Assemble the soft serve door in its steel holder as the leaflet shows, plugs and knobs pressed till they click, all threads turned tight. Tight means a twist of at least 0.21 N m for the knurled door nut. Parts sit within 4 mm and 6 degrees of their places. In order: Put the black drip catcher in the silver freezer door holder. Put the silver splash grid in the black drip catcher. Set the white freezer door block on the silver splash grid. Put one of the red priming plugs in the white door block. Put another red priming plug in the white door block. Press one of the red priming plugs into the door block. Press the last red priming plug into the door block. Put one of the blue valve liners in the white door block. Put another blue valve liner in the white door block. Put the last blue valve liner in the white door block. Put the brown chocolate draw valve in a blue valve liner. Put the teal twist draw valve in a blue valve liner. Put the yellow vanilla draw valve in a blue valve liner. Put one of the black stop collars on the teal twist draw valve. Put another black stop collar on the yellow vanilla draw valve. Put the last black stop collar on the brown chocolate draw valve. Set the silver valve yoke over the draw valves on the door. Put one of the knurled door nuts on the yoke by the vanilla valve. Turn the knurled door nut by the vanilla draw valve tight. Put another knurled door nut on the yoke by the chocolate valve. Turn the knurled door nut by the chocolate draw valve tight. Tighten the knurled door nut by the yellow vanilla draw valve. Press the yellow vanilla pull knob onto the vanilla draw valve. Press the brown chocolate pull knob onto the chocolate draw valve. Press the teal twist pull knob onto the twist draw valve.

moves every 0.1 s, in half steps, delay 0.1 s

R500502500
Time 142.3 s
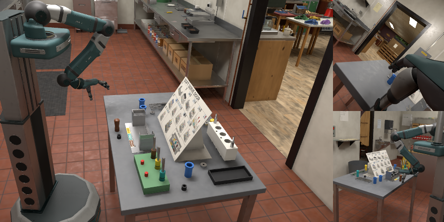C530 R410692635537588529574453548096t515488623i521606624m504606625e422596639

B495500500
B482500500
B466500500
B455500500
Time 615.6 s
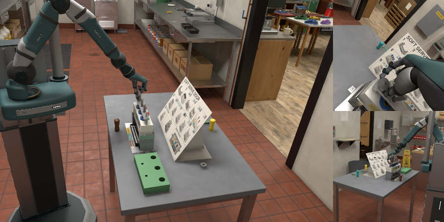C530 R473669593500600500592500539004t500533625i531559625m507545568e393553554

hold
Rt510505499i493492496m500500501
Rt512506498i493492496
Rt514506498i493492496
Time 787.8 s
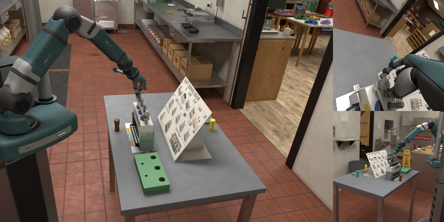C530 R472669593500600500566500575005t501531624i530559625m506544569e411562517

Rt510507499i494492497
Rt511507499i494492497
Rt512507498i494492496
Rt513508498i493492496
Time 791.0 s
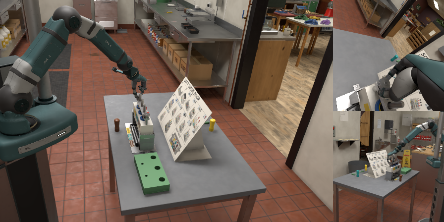C530 R472669593500600500566500575014t515526624i515565625m506544570e411562517

hold
Rm500500497
hold
Rm500500497
hold
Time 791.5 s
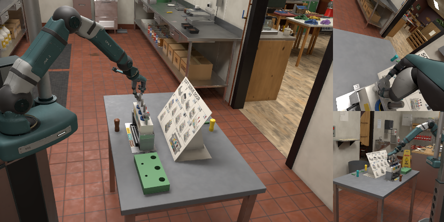C530 R472669593500600500566500575014t515526624i515565625m507544565e411562517

hold
Rm500501498
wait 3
Rt501506498i501494498m500500501
Rt500496500i500504500m500500502
Rt498496500i501505500m500499503
Rt493498500i507503500m500499503
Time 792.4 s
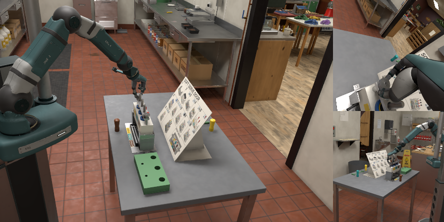C530 R472669593500600500566500575016t515525624i515566625m507545563e411562517

Rt487503500i513498500
Rt485507500i515493500m500500502
Rt489508500i510492500
Rt497509500i502491499m500500502
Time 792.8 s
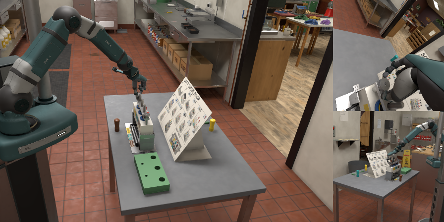C530 R472669593500600500566500575015t502525625i528566625m507544566e411562517

Rt506511500i496490498
Rt509512499i493489497
Rt510507500i494491498
Rt510506500i494492498
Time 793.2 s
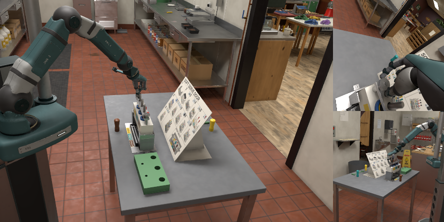C530 R473669593500600500566500575003t500533625i530559625m506544568e411562517

Rt511506499i494492497m500500501
Rt512506498i493493496
Rt513507498i493493496
Rt514508498i493493497
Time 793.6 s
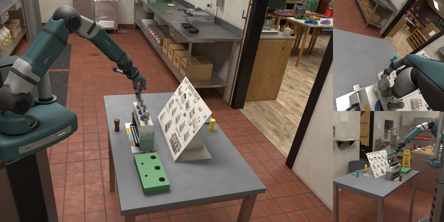C530 R472669594500600500566500575007t502531624i527560625m506544569e411562517

Rt514509498i493492497
Rt515510498i494491497
hold
Rt510498500i497502500
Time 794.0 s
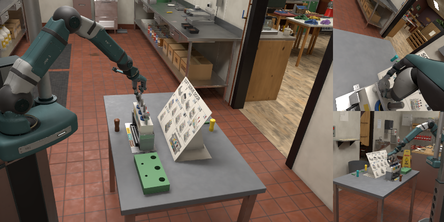C530 R473669593500600500566500575011t507528624i518563625m506544569e411562517

Rt509495500i498505500
Rt508495500i498506500
Rt499497500i503504500
Rt489501500i510500500
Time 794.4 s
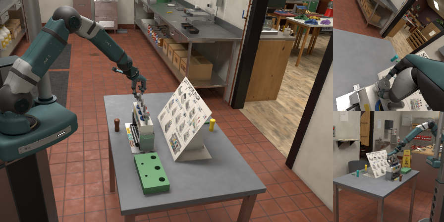C530 R472669594500600500566500575018t516523624i515568625m507544569e411562517

Rt484505500i516495500
Rt484509500i514492500
Rt493509500i507491499
Rt502511499i498490498
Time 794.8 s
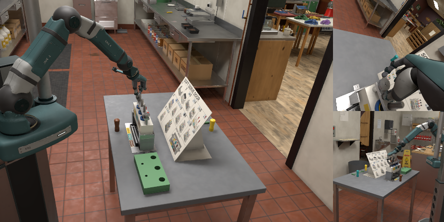C530 R472669593500600500566500575014t500526625i530565625m507544569e411562517

Rt509512499i494488497
Rt511508500i494491498
Rt510506500
Rt511506499i494492497
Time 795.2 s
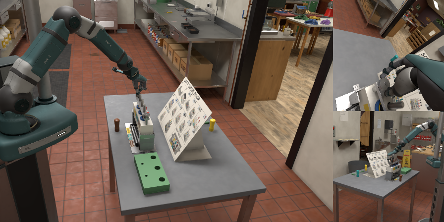C530 R473669593500600500566500575003t500533624i530559625m507544569e411562517

Rt511506499i493492497
Rt513506498i492493496
Rt514506498i492493496
Rt516507498i493492496
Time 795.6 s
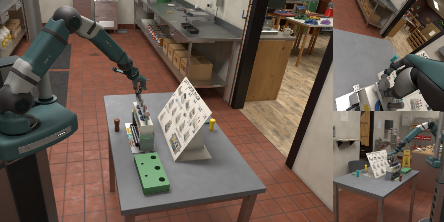C530 R473669594500600500566500575006t500532624i525561625m507544569e411562517

Rt517508499i494491497
Rt515510498
Rt511498501i497502500
Rt510496501i498504500
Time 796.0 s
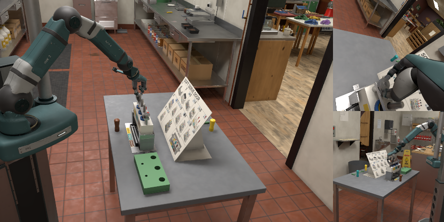C530 R473669593500600500566500575011t507528624i517564625m507544569e411562517

Rt508495500i498506500
Rt501497500i500504500
Rt492499500i507501500
Rt485503500i514496500
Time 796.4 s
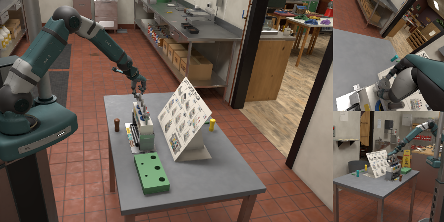C530 R472669594500600500566500575020t516522624i515569625m507544569e411562517

Rt483508500i516492500
Rt489509500i510492500
Rt499510500i502491499
Rt507512499i495489497
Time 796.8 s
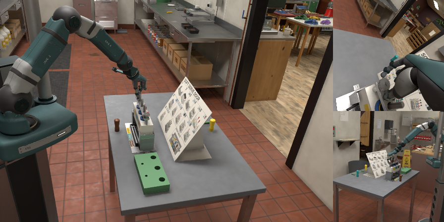C530 R472669593500600500566500575011t497528625i532563625m507544569e411562517

Rt510512499i493488497
Rt510507500i494492498
Rt510506499i494492497
Rt511506499
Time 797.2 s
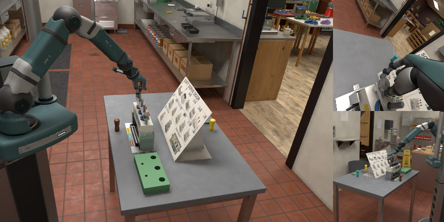C530 R473669593500600500566500575003t500533625i530559625m507544569e411562517

Rt512506498i494493496
Rt513506499i493493497
Rt514507499i493493497
Rt514508499i494492497
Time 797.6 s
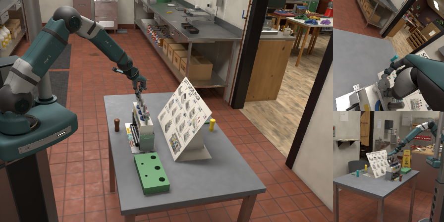C530 R472669594500600500566500575007t502531624i525561625m507544569e411562517

Rt514509498i495491497
Ri496491497
Rt508497500i498503500
Rt505494500i499506500
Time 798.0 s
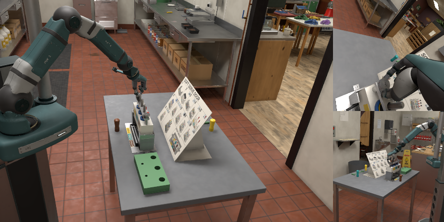C530 R473669593500600500566500575011t507528624i519563625m507544569e411562517

Ri501506500
Rt497498500i505502500
Rt490502500i510498500
Rt487507500i513494500
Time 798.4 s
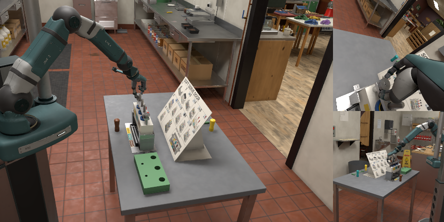C530 R472669593500600500566500575020t511522624i520569625m507544569e411562517

Rt489508500i510493500
Rt496509500i503492499
Rt505511500i496490498
Rt510512499i493488497
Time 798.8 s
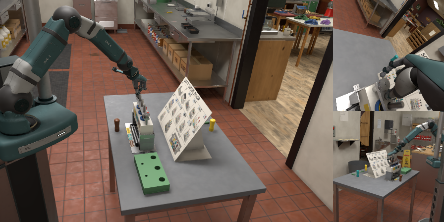C530 R472669593500600500566500575008t497530624i533562625m507544569e411562517

Rt511507500i494491498
hold
Ri495492497
Rt510506500i495492497
hold
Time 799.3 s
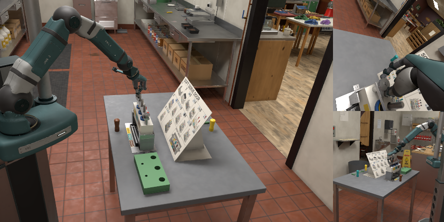C530 R472669593500600500566500575005t500532625i529559625m507544569e411562517

Rt511507499i495493497
Ri495493497
Rt512507499i495492497
Ri495492497
Rt504498500i499502499
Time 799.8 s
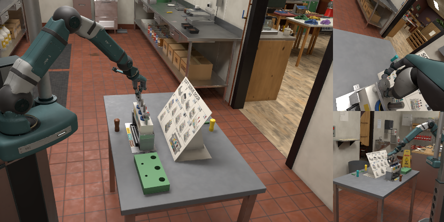C530 R472669594500600500566500575007t502530624i526561625m507544569e411562517

Rt501496500i501504499
Rt500495500i502505499
Rt499498500i503503500
Rt496501500i504500500
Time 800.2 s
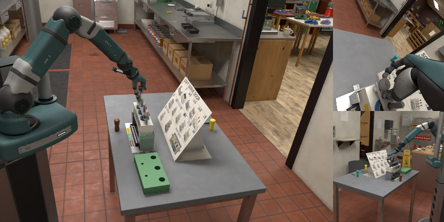C530 R472669593500600500566500575014t503526624i526566624m507544569e411562517

Rt495503500i506497500
Rt495505500i506495500
Rt498505500i502495500
Rt504508500i497492499
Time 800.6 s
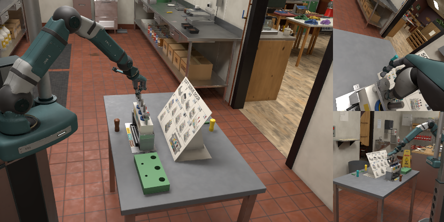C530 R472669593500600500566500575009t497529624i533563625m507544569e411562517

Rt509511500i493489498
Rt510511499i493489497
Rt510506500i494492498
hold
hold
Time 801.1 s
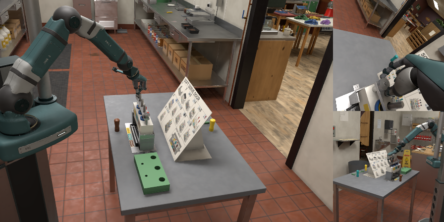C530 R473669593500600500566500575004t500533624i530559625m507544569e411562517

Rt510506500
Ri495492497
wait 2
Rt511507500i496492497
hold
Rt501497500i501502499
Rt499495500i504504499
Ri504504500
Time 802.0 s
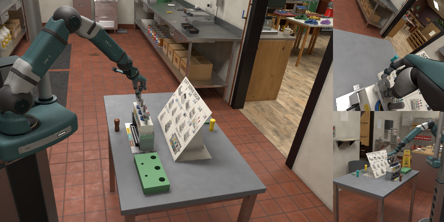C530 R472669594500600500566500575007t499531624i528561625m507544569e411562517

Rt498499500i503502500
Rt498501500i503499500
Rt497503500
Rt499503500i501497500
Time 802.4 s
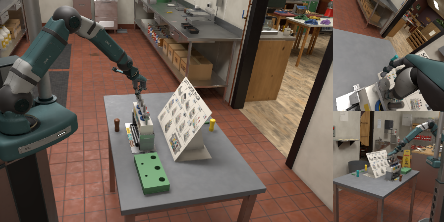C530 R472669593500600500566500575010t497528624i532563625m507544569e411562517

Rt502505501i498495500
Rt507509500i494491498
Rt510511499i493489497
Rt511507500i494491498
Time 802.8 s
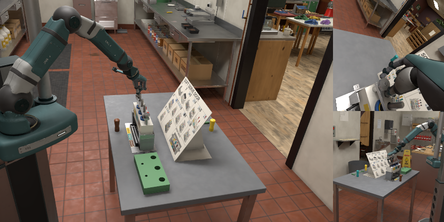C530 R472669593500600500566500575003t499533625i530559625m507544569e411562517

Ri495492498
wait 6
Ri496492497
Rt507509499i496491497
Rt503503499i499497498
Rt498498500i503502500
Rt498496500i503504500
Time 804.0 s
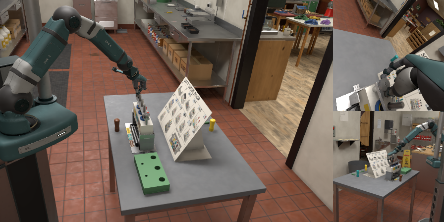C530 R472669594500600500566500575005t499532624i529559625m507544569e411562517

Rt502493500i499506500
Rt509492500i492508500
Rt514493500i487507500
Rt513495500i487504500
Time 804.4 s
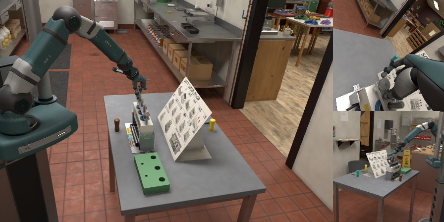C530 R472669593500600500566500575014t502526624i528566625m507544569e411562517

Rt499501500i501500500m500500501
Rt503500500i497502500m500500505
Rt504500500
Ri497502501
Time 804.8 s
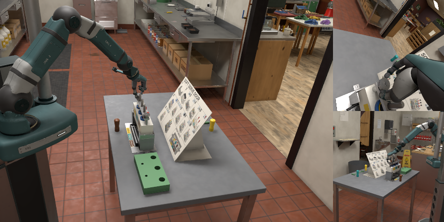C530 R472669593500600500566500575019t510523625i520570625m507544571e411562517

Rt502496500i499506501m499500505
Rt500486502i501513502m499504522
Rt500478501i503525500m498526543
Rt500472499i504525499m498551544
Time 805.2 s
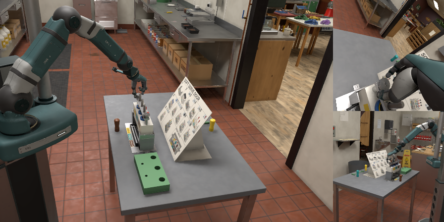C530 R472669593500600500566500575028t515518625i517578627m506544582e411562517

Rt501479497m499551526
Rt500487497i502508498m501533507
Ri501505499m500516500
Rm500509499
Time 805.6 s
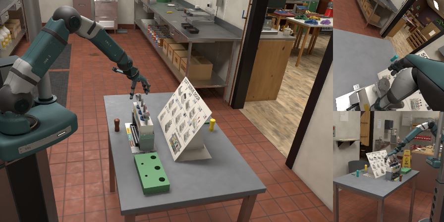C530 R472669593500600500566500575095t515490624i521602625m504597626e411562517

Rm500506500
hold
Rm500501500
hold
R500496500
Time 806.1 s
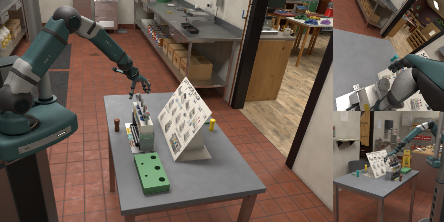C530 R472669593500600500566500575096t515488623i521604625m504607625e411562517

R500480500
R498462495
R494446484
R488440467500502500500t500513502i500492501m500492500
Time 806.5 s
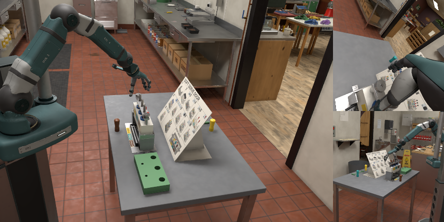C530 R472664593500600500566500575096t515488623i521604625m504606625e410560515

R475444435500504500500t500517502i500488501m500488500
R464454405500508500500t500515501i500491500m500488500
R457462386499510502500t500510500i500495498m500488500
R456470384497510501500t500510500i500494499m500488500
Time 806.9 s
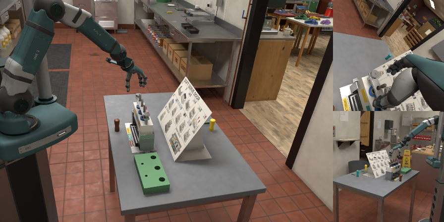C530 R467652577501600501569499572073t515505625i521592626m504594625e401550504

R461476397497510501500t500505500i500490500m500488500
R468482415497508501500t500504500i500490500m500495500
R480488439497506501500t500503500i500496500m500495500
R489494463499504502500i500497500
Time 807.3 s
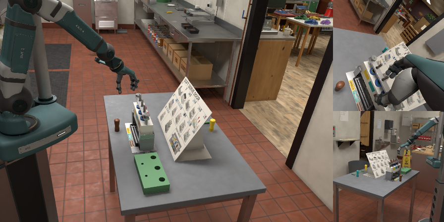C530 R459647558501600501574499568055t515512625i521581626m504582625e389542489

R496500483t500499500i500499500m500499500
Rt500503500i500495500m500499500
Rt500500499i500499500
Rt500505499i500497499m500498499
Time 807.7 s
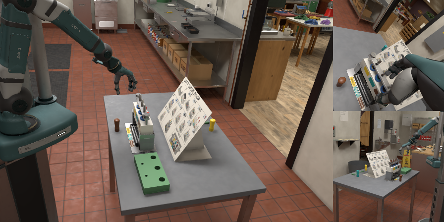C530 R458646554500600500575500567050t515514625i521578626m504580625e386541485

R501502498500500500500t500500499i500501500m499500500
Rt500499500m500501500
R501502498
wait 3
B500500495
B500500485
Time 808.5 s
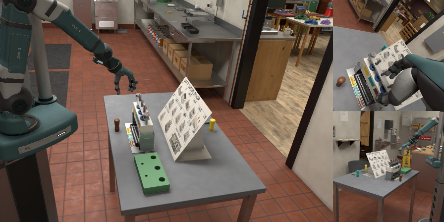C530 R458647554500600500575500566051t515514624i521579626m504580625e386541485

B500500470
R501502496 B500500457
B500500445
B500500436
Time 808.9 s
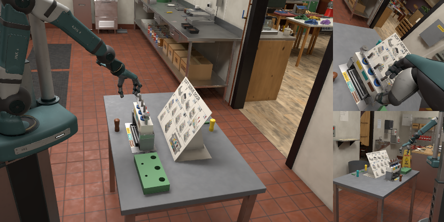C530 R465647544500600500581500559051t515514624i521579626m504580625e387541483

B500500428
R500502498 B500500424
B500500423
R500502498500500500500 B500500426
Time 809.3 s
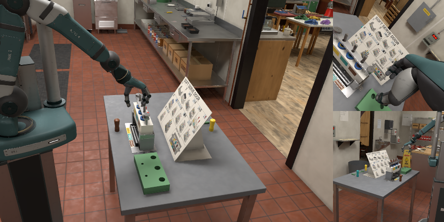C530 R475647521500600500592500540051t515514624i521579626m504580625e386541478

B500500430
R500500500 B500500437
B500500447
B500500459
